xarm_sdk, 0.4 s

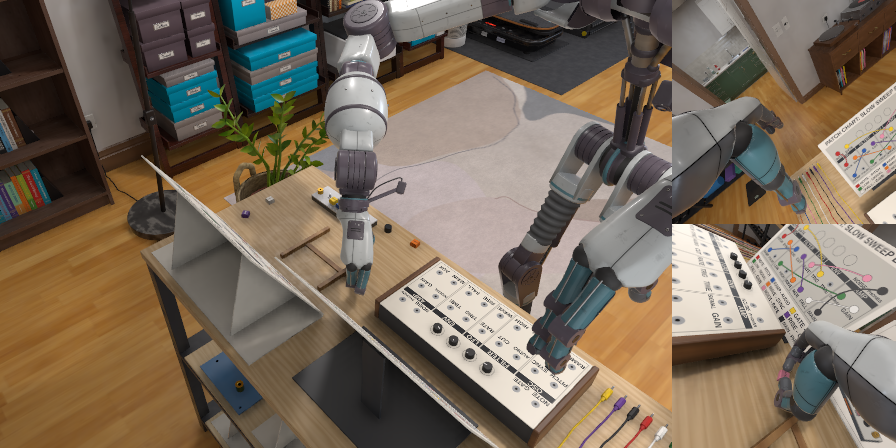R 716 -28 26, 0 0 -100, 61 79 0, 3, tips 24 40 133, 27 73 135, 9 54 80. L 771 487 483, 0 0 -100, -100 0 0, 119, tips 22 14 152, 30 -130 154, 6 -130 154. Base. Camera 1186 668 936, -38 -65 -66, -86 52 -1
right.set_servo_cartesian([716.5, -27.7, 26.5, 179.9, -0.3, 142.3])
right.set_gripper_position(22)
right.move_thumb(24.1, 40.1, 132.9)
right.move_index(26.8, 72.9, 135.4)
right.move_middle(8.9, 54.3, 80.1)
left.set_servo_cartesian([770.7, 487.3, 482.9, 180.0, 0.0, -90.1])
left.set_gripper_position(850)
left.move_thumb(21.5, 13.5, 151.9)
left.move_index(29.9, -129.7, 153.6)
left.move_middle(5.8, -130.2, 154.5)
base.move(0.0, 0.0, 0.0)

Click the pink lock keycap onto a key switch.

right.set_servo_cartesian([708.8, -46.0, 41.9, 180.0, -0.3, 143.1])
right.set_gripper_position(3)
right.move_thumb(24.9, 47.0, 129.9)
right.move_index(27.9, 66.0, 132.1)
right.move_middle(8.9, 55.3, 78.4)
left.set_servo_cartesian([770.7, 487.4, 482.9, 180.0, 0.0, -90.1])
base.move(-0.1, 0.0, 0.0)
